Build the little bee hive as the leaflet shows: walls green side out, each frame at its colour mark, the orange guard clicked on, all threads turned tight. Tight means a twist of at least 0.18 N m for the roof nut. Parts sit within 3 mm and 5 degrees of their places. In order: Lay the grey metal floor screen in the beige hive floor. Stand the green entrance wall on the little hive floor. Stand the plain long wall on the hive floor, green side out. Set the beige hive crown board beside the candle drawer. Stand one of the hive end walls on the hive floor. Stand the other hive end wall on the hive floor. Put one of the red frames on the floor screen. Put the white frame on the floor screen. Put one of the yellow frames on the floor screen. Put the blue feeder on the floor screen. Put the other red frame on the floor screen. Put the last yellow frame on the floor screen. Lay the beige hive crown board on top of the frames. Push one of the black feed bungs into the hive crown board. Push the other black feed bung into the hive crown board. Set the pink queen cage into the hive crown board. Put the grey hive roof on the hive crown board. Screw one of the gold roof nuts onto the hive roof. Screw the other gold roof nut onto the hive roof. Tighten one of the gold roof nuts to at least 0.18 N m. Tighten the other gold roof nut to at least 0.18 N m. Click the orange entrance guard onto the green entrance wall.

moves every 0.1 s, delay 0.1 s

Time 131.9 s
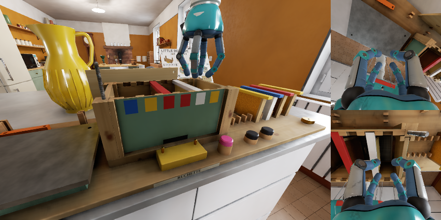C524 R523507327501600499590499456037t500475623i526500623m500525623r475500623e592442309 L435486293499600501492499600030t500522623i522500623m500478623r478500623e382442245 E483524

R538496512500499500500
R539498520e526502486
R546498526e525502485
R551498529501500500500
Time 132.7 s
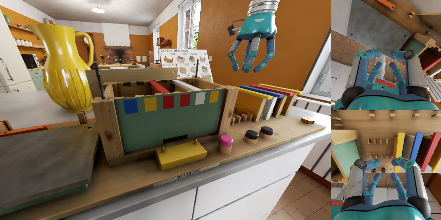C523 R562508345500600500590500457037t500475623i526500623m500525623r475500623e616446297 L435486293499600501492499600030t500522623i522500623m500478623r478500623e382442245 E483524

R513517506
R504507502
R500501500
hold
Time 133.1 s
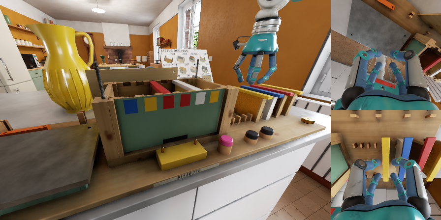C523 R569516349501600500590499457037t500475623i526500623m500525623r475500623e618450297 L435486293499600501492499600030t500522623i522500623m500478623r478500623e382442245 E483524

hold
hold
R500502499t500498500i502500500m500503500r497500501
R500507499
R500514499r498500500
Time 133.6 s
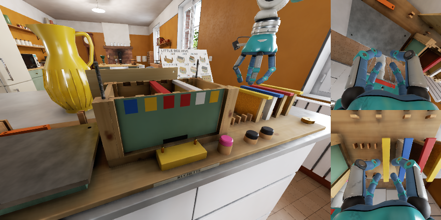C523 R569517349501600500590499457038t500474623i526500623m500525623r475500623e618450297 L435486293499600501492499600030t500522623i522500623m500478623r478500623e382442245 E483524

R500518500
R500515500
R501510500
hold
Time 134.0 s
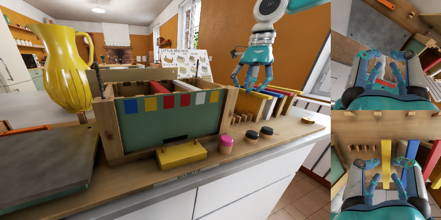C524 R569524349501600500590499457042t500473623i527500623m500528623r473500623e618453298 L435486293499600501492499600030t500522623i522500623m500478623r478500623e382442245 E483524

R500500499
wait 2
Rt500505500i495500500m500495500r504500500
Rt500506500i494500500m500494500r505500500
Rt500506500
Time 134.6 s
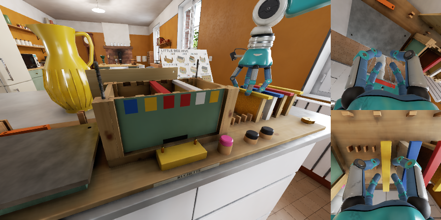C524 R569525349501600500590499457040t500473623i527500623m500527624r473500623e617453298 L435486293499600501492499600030t500522623i522500623m500478623r478500623e382442245 E483524

Rt500506500i494500500m500494500r505500500
Rt500506500i494500500m500494500r505500500
Rt500504500i494500500m500494500r505500500
Rt500500499i499500499m500499499r505500500
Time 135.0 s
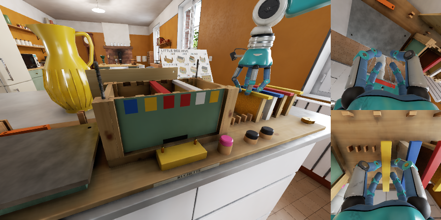C524 R569525349501600500590499457028t500480624i521500624m500521624r479500623e617453298 L435486293499600501492499600030t500522623i522500623m500478623r478500623e382442245 E483524

Rt500511495i485500493m500486493r513500494
Rt500520489i473500484m500473484r525500485
Rt500526484i465500476m500465476r532500477
R500496499m500467477
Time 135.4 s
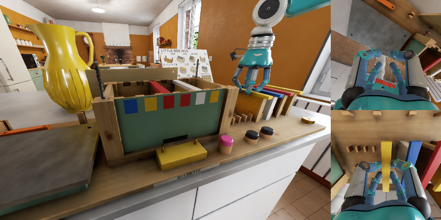C524 R569525349501600500590499457022t500483623i518500623m500518623r482500622e617453298 L435486293499600501492499600030t500522623i522500623m500478623r478500623e382442245 E483524

R500482498r530500479e500491497
R500469498
R496467497
R492471494
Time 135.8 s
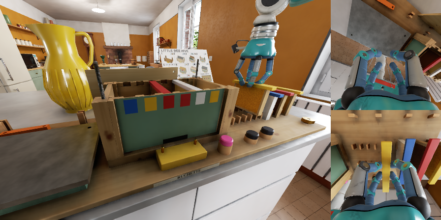C524 R569517349501600500590499457021t500483623i518500623m500518623r483500622e618450297 L435486293499600501492499600030t500522623i522500623m500478623r478500623e382442245 E483524

R482472488
R472470482
R463466477
R460462475
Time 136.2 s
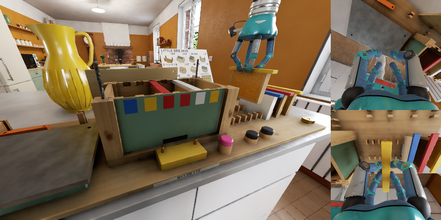C524 R560505343501600500590499457021t500483623i518500623m500518623r483500622e616446297 L435486293499600501492499600030t500522623i522500623m500478623r478500623e382442245 E483524

R459461475e480481506
R459462475e477479506
R459464475e475481507
R457467476e471483508
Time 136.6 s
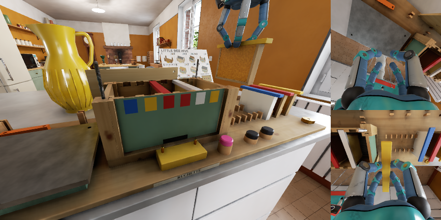C524 R542489333501600500590499457021t500483623i518500623m500518623r483500622e608438299 L435486293499600501492499600030t500522623i522500623m500478623r478500623e382442245 E483524

R453476480e465485510
R449485483e459488511
R444491486e453491512
R442496487e449493510
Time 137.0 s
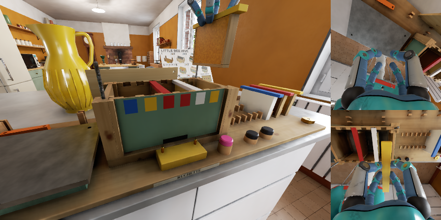C524 R520481325501600500590499457021t500483623i518500623m500518623r483500622e592431303 L435486293499600501492499600030t500522623i522500623m500478623r478500623e382442245 E483524

R441498487
R444500488
R451506490
R462514492
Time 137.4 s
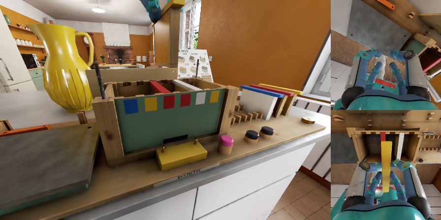C524 R495481320501600500590499457021t500483623i518500623m500518623r483500622e569429307 L435486293499600501492499600030t500522623i522500623m500478623r478500623e382442245 E483524

R478525495
R490535497
R498540499
R501541500
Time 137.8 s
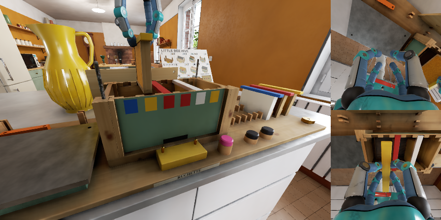C524 R487494318501600500590499457021t500483623i518500623m500518623r483500622e558434308 L436486293499600501492499600030t500522623i522500623m500478623r478500623e382442245 E483524

R501537500
R500530499e498513505
R500519499e498506502
R501509498
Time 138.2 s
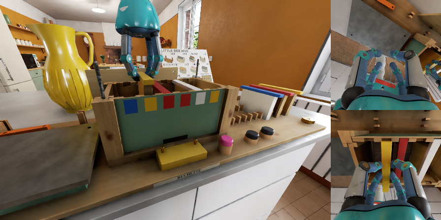C524 R487510318501600500590499457021t500483623i518500623m500518623r483500622e558442311 L435486293499600501492499600030t500522623i522500623m500478623r478500623e382442245 E483524

R501502499
hold
hold
hold
hold
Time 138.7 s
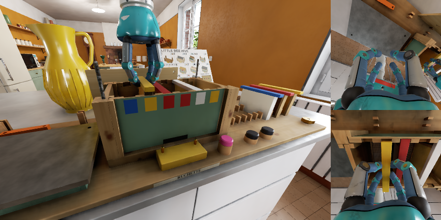C524 R487511318501600500590499457021t500483623i518500623m500518623r483500622e558442312 L435486293499600501492499600030t500522623i522500623m500478623r478500623e382442245 E483524

R500499500
R500501501499500500500
R500503501t500523486m501468478r530499480
R500503500m501468478r530499480
R500504499m501468478r530499480
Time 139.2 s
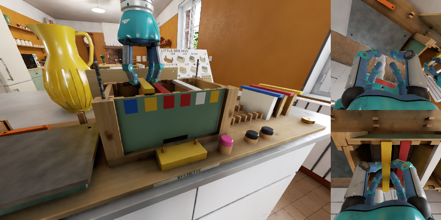C524 R487513319501600499590499457021t500483623i518500623m500518623r483500622e557443312 L435486293499600501492499600030t500522623i522500623m500478623r478500623e382442245 E483524

R500505498m501468478r530499480
R500504498m501468478r530499480
R500502499m501468478r530499480
Rm501468478r530499480
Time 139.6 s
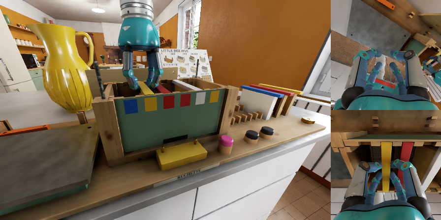C524 R487515318501600499590499457021t500483623i518500623m500518623r483500622e557445312 L435486293499600501492499600030t500522623i522500623m500478623r478500623e382442245 E483524

R501499499m502468478r530499480
Ri467499477m502468478r530499480
Ri467499477m502468478r530499480
Ri467499477m502468478r530499480
Ri467499477m502468478r530499480
Ri467499477m502468478r530499480
Ri467499477m502468478r530499480
R500500499t500518490i474499484m501475485r524499486
Rt500506497i490500496m501491496r509500496
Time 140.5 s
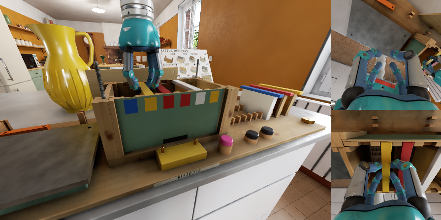C523 R487515319501600499590499457021t500483623i518500623m500518623r483500622e557445313 L435486293499600501492499600030t500522623i522500623m500478623r478500623e382442245 E483524

Rt500499500i501500500m500501500r499500500
Rt500498500i502500500m500502500r498500500
Rt500497500i503500500m500503500r497500500
Rt500496500i503500500m500503500r497500500
Rt500495500i505500500m500506500r495500500
Rt500495500i506500500m500506500r494500500
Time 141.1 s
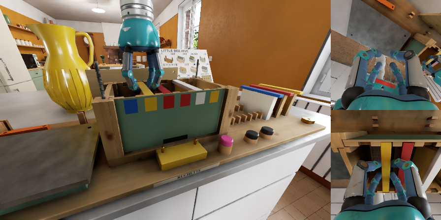C523 R487515319501600499590499457029t500479623i521500623m500521623r478500623e557445313 L435486293499600501492499600030t500522623i522500623m500478623r478500623e382442245 E483524

Rt500497500i506500500m500507500r496500500
Rt500499500i506500501m500507501r499500501
R502498500i506500501
R502490500m500506502
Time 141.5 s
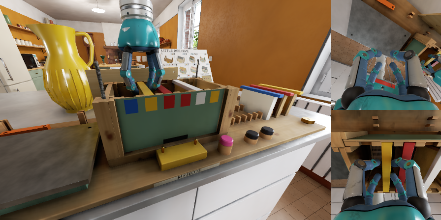C523 R486515318501600499590499457036t500474623i524500622m500523622r474500623e557445313 L435486293499600501492499600030t500522623i522500623m500478623r478500623e382442245 E483524

R503482500i505500501m500506502r501500500
R507482500i502500501m500502501
R514487501i498500500m500498500
R528491504i497500500
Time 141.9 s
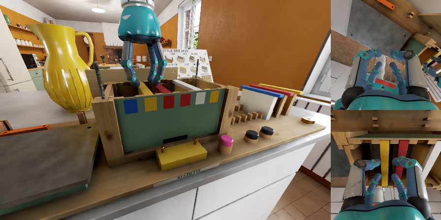C524 R488510319501600499590499457041t500474623i528500623m500529624r475500623e559443312 L435486293499600501492499600030t500522623i522500623m500478623r478500623e382442245 E483524

R542493507m500497500
R552494508
R557494508m500499500
R559494509
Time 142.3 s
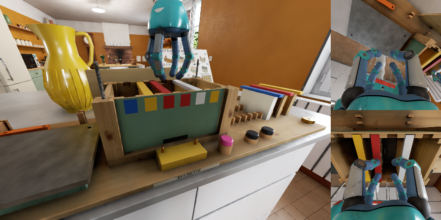C524 R504508322500600499590499457039t500474623i526500623m500526624r475500623e575441312 L435486293499600501492499600030t500522623i522500623m500478623r478500623e382442245 E483524

R558494510e552497484
R557495513
R555496516
R554497521
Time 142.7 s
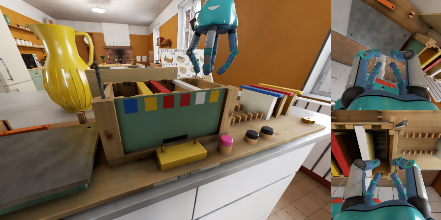C524 R529506327500600499590499457038t500474623i526500623m500526624r475500623e598440306 L435486293499600501492499600030t500522623i522500623m500478623r478500623e382442245 E483524

R553498525
R552498527501500500500
R552499527e523503484
R553499527
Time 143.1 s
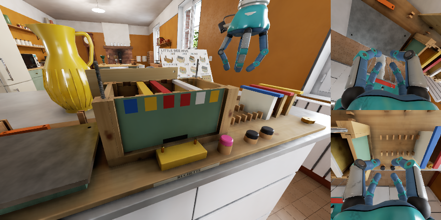C524 R552505338500600499590500457038t500474623i526500623m500526624r475500623e613443298 L435486293499600501492499600030t500522623i522500623m500478623r478500623e382442245 E483524

R551501527
R545514524
R537526520
R524525512
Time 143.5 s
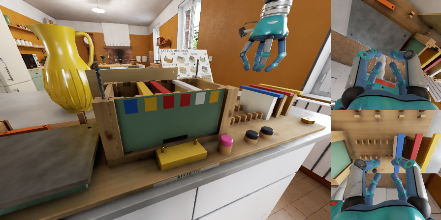C523 R574508350500600499590500457038t500474623i526500623m500526624r475500623e620446294 L435486293499600501492499600030t500522623i522500623m500478623r478500623e382442245 E483524

R513516506
R505507501
hold
R500499499
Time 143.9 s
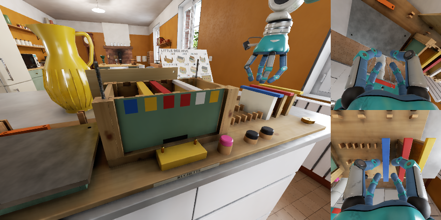C523 R581516354500600499591500458038t500474623i526500623m500526624r475500623e621450294 L435486293499600501492499600030t500522623i522500623m500478623r478500623e382442245 E483524

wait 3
R500502499t500498500i502500500m500502500r498500500
R500507499
R500514499
R500518499
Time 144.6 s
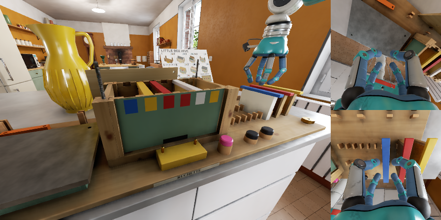C523 R581518353500600500590499457041t500473623i527500623m500527624r474500623e621450294 L435486293499600501492499600030t500522623i522500623m500478623r478500623e382442245 E483524

R500515499
R500509499
R500503499
R500500499
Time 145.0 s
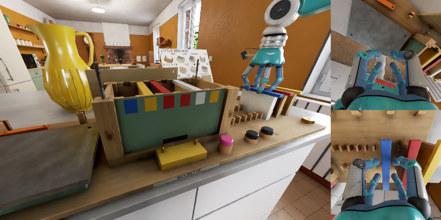C524 R581525353500600499590499457042t500472623i527500623m500528624r473500623e621452295 L436486293499600501492499600030t500522623i522500623m500478623r478500623e382442245 E483524

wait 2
Rt500505500i495500500m500494500r506500500
hold
Rt500505500i495500500m500494500r506500500
Rt500505500i494500500m500493500r506500500
